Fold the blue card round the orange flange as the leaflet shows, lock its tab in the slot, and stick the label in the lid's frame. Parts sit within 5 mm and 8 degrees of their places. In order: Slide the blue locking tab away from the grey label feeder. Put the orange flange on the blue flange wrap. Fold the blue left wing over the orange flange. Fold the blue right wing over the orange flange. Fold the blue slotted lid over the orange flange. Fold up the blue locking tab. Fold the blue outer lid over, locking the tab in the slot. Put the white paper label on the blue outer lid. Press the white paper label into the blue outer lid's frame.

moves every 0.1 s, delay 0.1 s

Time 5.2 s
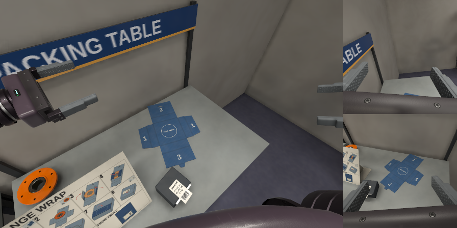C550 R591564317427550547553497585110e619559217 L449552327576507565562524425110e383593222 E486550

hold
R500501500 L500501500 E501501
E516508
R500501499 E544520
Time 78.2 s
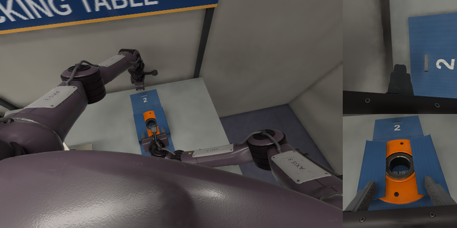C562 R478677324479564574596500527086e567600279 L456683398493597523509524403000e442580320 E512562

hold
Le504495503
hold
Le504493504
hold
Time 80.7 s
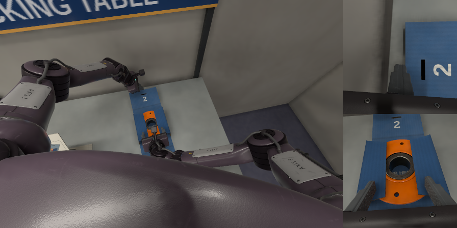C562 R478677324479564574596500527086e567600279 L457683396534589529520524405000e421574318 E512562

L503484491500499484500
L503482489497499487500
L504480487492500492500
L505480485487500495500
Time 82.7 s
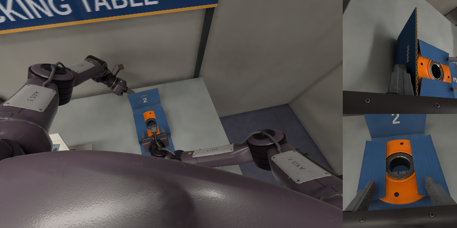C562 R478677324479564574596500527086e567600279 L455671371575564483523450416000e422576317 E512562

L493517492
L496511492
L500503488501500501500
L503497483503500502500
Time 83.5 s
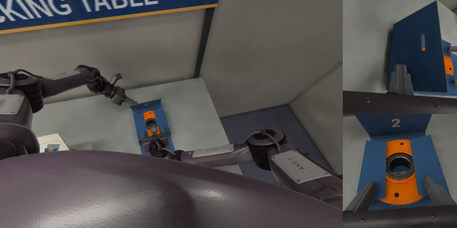C562 R478676324479564574596500527086e567600279 L455673360573567489525459412000e405575308 E512562

L508496471516501505500
L508500472517501505500
L507502476516500505500
L506502481514500504500
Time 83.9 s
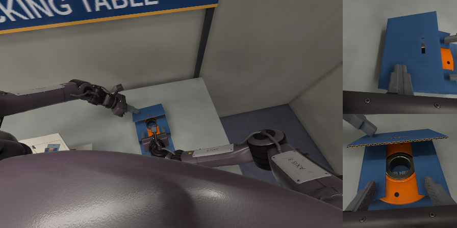C562 R478677324479564574596500527086e567600279 L458672349568573506527483405000e388570294 E512562

L506501484511500503500
L507502485508500502500
L508504485505500501500
L508505486503500501500
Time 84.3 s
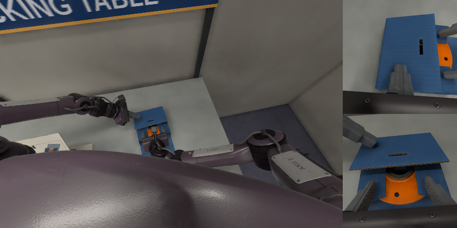C562 R478677324479564574596500527086e567600279 L460673342565574517527498404000e383567287 E512562

hold
hold
hold
L502504497
R502501499500500500460 L503508496
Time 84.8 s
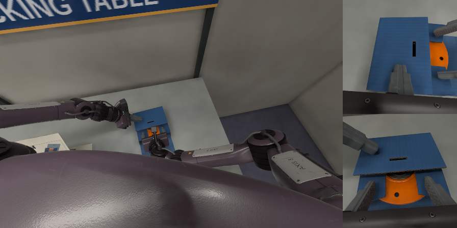C562 R478677324479564574596500527086e567600279 L462673339564574519527500404000e382568286 E512562

R503493497500498500460 L503509496
R505486493500496500460 L502508498
R510489484501491500460
R514498476501485499460
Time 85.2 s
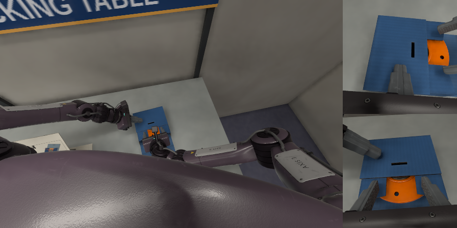C562 R479673323477564573595500530068e570599280 L462676339565574519527501404000e383569287 E512562

R515503474501482499473e526487503
R513503475501482500500e528493495
R510503477501482500500e527496491
R508503479501482500500e525495491
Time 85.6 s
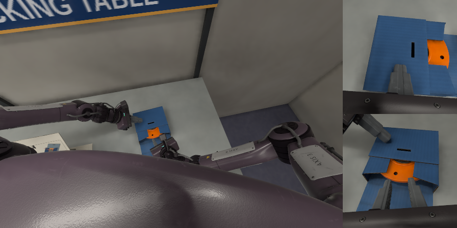C562 R484673312460564566585498553026e581594281 L462676339565574519527501404000e383569287 E512562

R506503481501482499500e522494492
R504503482501482499500e520494492
R502503483501482500500e518494492
R503503484501482500500e517494493
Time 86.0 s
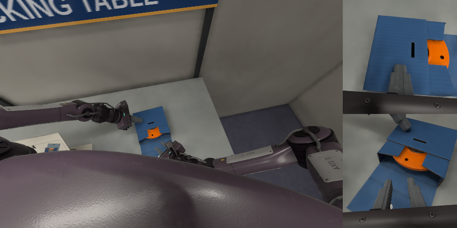C562 R486674304444563554567496574026e591591277 L462676339565574519527501404000e383569287 E512562

R502503484501482500500e515494494
R502503485501482500500e512494495
R502503485501482499500e510494497
R501503485501482499500e508494499
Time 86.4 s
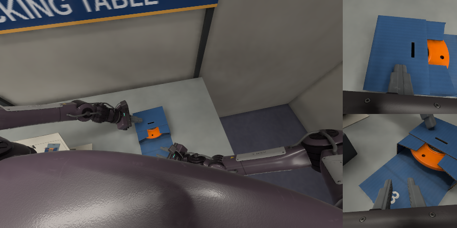C562 R487675297431563537544495590026e598589274 L462676339565574519527501404000e383569287 E512562

R501503485501482500500e504492504
R502504486501482500500e500489509
R501504485500482499500e497489512
R501503485500482499500
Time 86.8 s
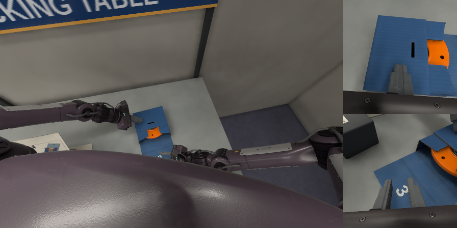C562 R487676290424563518518493598026e599586276 L462676339565574519527501404000e383569287 E512562

R502503485501482499500
R503503486501482500500
R503504486501482500500
R503505488501484499500
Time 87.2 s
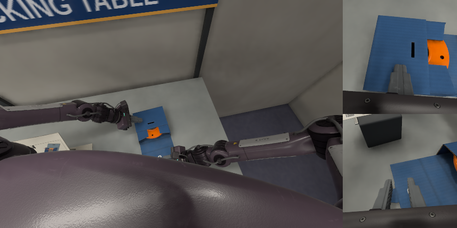C562 R488677284423563497490492599026e597581281 L462676339565574519527501404000e383569287 E512562

R501509491500490499500
R501513495500495500500
R501509497
R501503499500499500500
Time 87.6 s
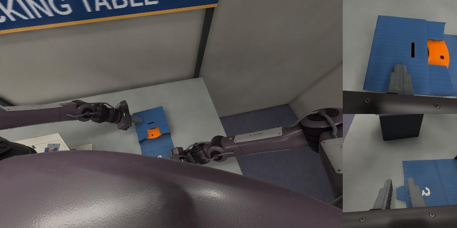C562 R489680280425564485474491596026e593581284 L462676339565574519527501404000e383569287 E512562

hold
R500501500
R500503500
R500510500501500500500
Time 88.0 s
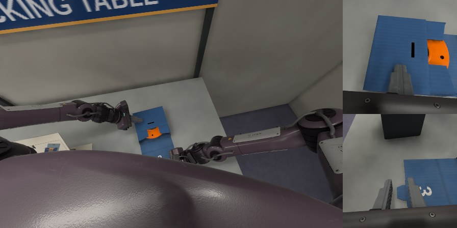C562 R489681280425564484473491596026e592581285 L462676339565574519527501404000e383569287 E512562

R500516501502501500500
R500517501
R500514503
R499508504
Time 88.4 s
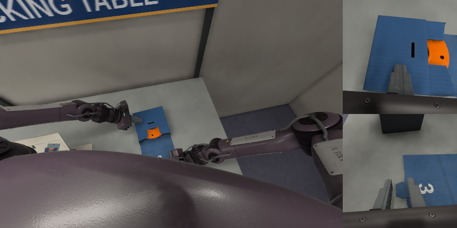C562 R488686280425564486473490596026e590585284 L462676339565574519527501404000e383569287 E512562

R499503505
R499503506499500500500
R499503506497500499500
R499503505494501497500
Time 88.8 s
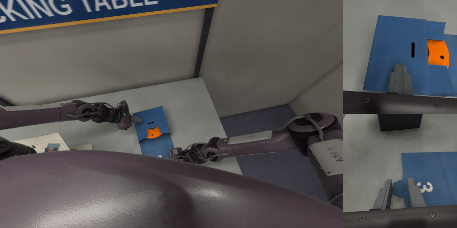C562 R488688282425564484473491596027e589585284 L462676339565574519527501404000e383569287 E512562

R499502505491501496500
R499502505489501496500
R499502505489501496500
R499502505489501496500
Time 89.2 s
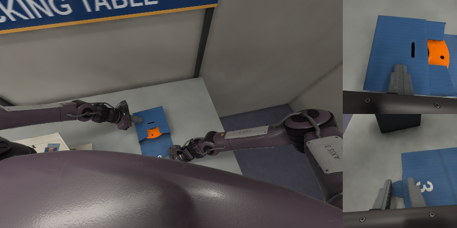C562 R488687282427564475472506596027e586584287 L462676339565574519527501404000e383569287 E512562

R499501505490501496500
R498500506493501497500
R498499508
R499499507502501500500
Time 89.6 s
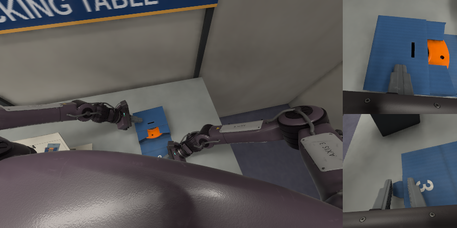C562 R488686283430563465473523594026e582584289 L462675339565574519527501404000e383569287 E512562

R499497502504501501500
R500497500506501502500
R501498499507500503500
R502498495510500503500
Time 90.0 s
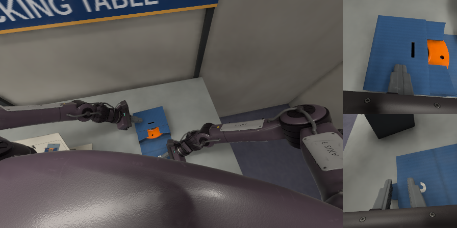C562 R487685285429564469474517595026e584583288 L462675339565574519527501404000e383569287 E512562

R503498492513500503500
R504502491514500504500
R504506491513500504500
R502508494512500504500
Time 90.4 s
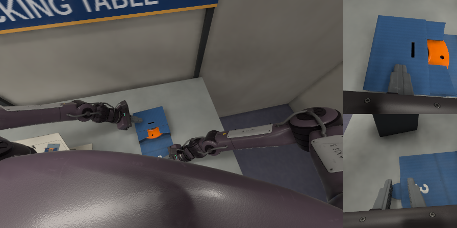C562 R488684282426565481473498596026e589583286 L462676339565574519527501404000e383569287 E512562

R500508499511500504500
R499504503509500503500
R499500506506500502500
R498496509504500501500
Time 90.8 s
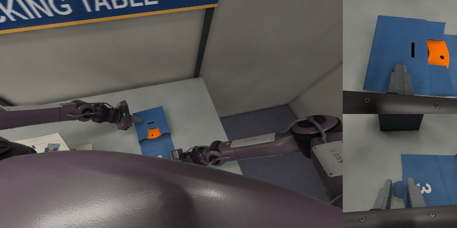C562 R488687281423563491473481595027e591586283 L462676339565574519527501404000e383569287 E512562

R498494511
R497495513500501500500
R497498514498502499500
R497502514495502498500
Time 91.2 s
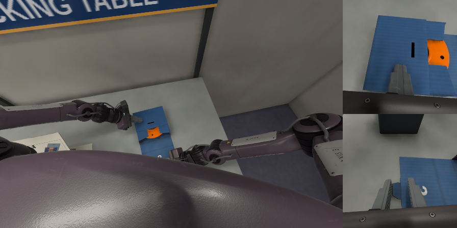C562 R487684283423563491472480594026e591584284 L462676339565574519528501404000e383569287 E512562

R498503506493500498500
R498504506493500498500
R498504508493500498500
R498506508495500499500
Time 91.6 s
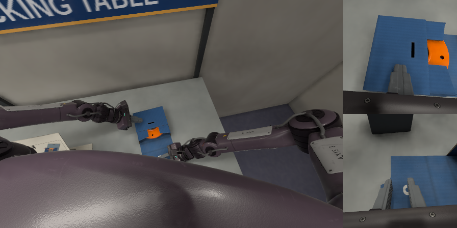C562 R486685288425564486473490596026e588584286 L462676339565574519527501404000e383569287 E512562

R499507506
R500505502
R500500500500500500474
R503492496
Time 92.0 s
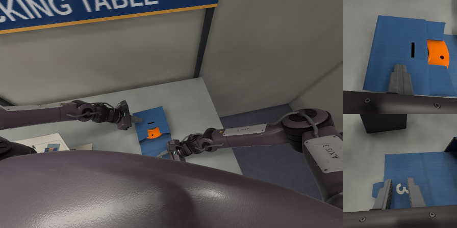C562 R486687290425564483473494596026e585585287 L462676339565574519527501404000e383569287 E512562

R505484492500500499500
R506484492501501494500
R507490492501502489500
R507497493501503485500
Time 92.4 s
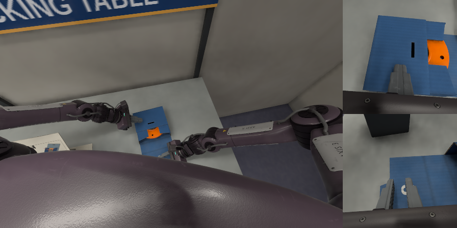C562 R487681288428567484474495596012e589580288 L462676339565574519527501404000e383569287 E512562

R506501495501503484500
R505502496502503484500e492496506
R506503496502503483500e490499505
R507503496502503483500
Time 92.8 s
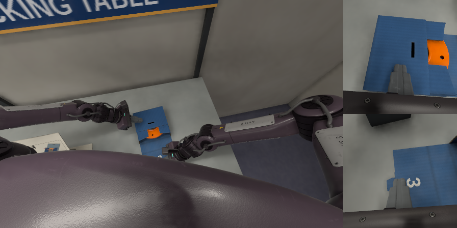C562 R490681286445583488478499598000e587576291 L462676339565574519527501404000e383569287 E512562

R507502496502503484500
R507502495502503484500
R507502496502503483500
R507501496502503483500
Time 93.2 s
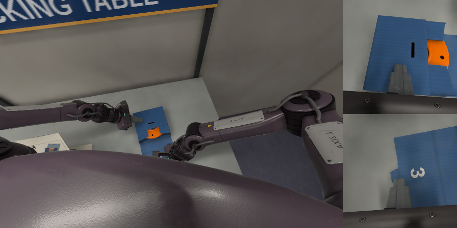C562 R493682284467594493483502598000e579576294 L462676339565574519527501404000e383569287 E512562

R507501496501503484500
R506501496501503485500
R506501496502503486500
R505504497502502490500
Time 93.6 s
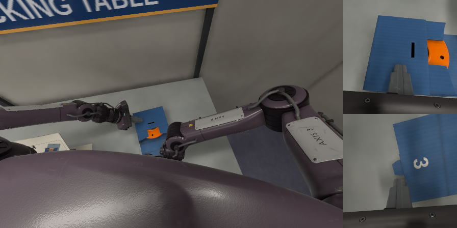C562 R496682283490599495488503599000e566576298 L462676339565574519527501404000e383569287 E512562

R503507498501501494500
R502506498500500497500
hold
hold
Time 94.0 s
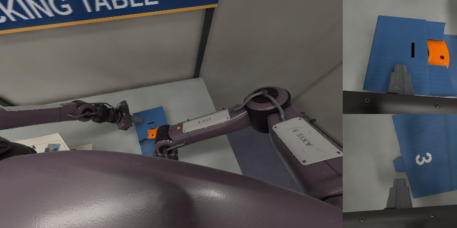C562 R497683282501600497490503599000e559577297 L462676339565574519527501404000e383569287 E512562

hold
R500501500
R500501500500500501526
R499501499500499504500
R498501499499498508500
R497501499499498513500
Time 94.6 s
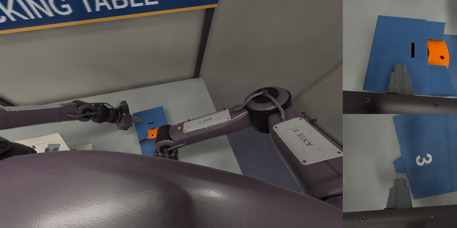C562 R497683282499600497489503599000e560577297 L462676339565574519527501404000e383569287 E512562

R496501498499497516500
R495501498499496517500
R495500498499496518500
R494499499499496519500
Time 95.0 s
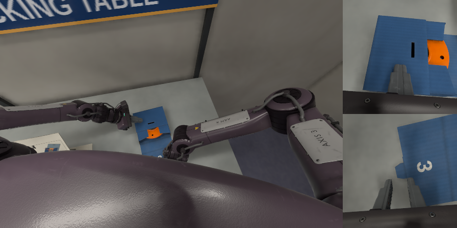C562 R495683281480598495485502599026e573577296 L462676339565574519527501404000e383569287 E512562

R495499498499496519500e533506485
R495499498498496518500e532512480
R495499498498497518500
R495499498499497518500
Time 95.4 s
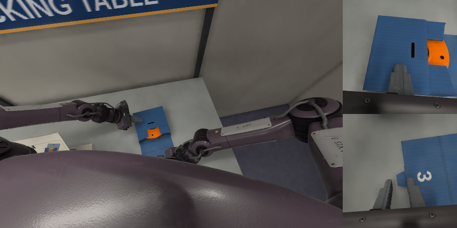C562 R492683281455589492479498598026e587579289 L462675339565574519527501404000e383569287 E512562

R496499497499496518500
R496499498499496517500
R497500499499497515500
R498507499500498510500
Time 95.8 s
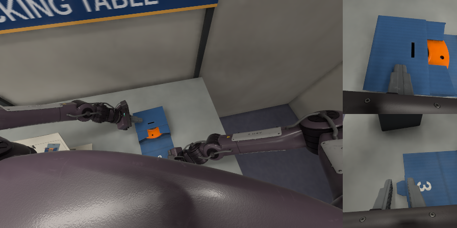C562 R489681280431571487474493596026e593582283 L462675339565574519527501404000e383569287 E512562

R499515500501499505500
R499517501501500502500
R499514502
R499508504
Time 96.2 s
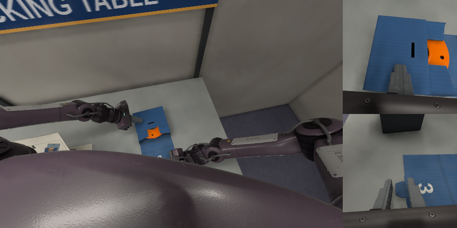C562 R488686280425564486473490596026e592587281 L462675339565574519527501404000e383569287 E512562

R499503505
R498503506499501499500
R498503506497501499500
R499502505494501498500
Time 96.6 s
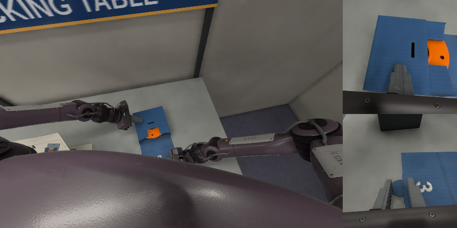C562 R488688282425564484473491596027e590587282 L462676339565574519527501404000e383569287 E512562

R499502505491501496500
R499502505489501496500
R499502505489501496500
R499502505489501496500
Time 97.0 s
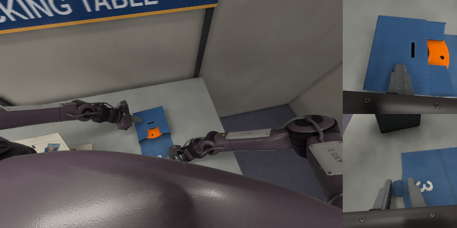C562 R488687282427564475472506596027e588587284 L462675339565574519527501404000e383569287 E512562

R498501505490501496500
R498500506493501497500
R498499507497501498500
R498498508502501500500
